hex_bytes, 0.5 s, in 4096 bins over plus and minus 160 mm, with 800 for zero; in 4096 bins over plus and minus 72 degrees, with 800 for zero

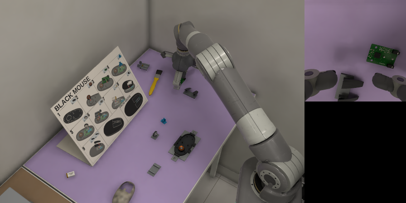R 137 1171 1204, 0 100 -1, 37 1 93, 49, tips 0 -38 159, 30 125 157, 0 35 161, -30 123 158. Base. Camera 1220, 0 74 68, 100 0 0

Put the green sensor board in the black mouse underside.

8DBA629037FA7F293DAC9800800800800800800800800800800800800800800800
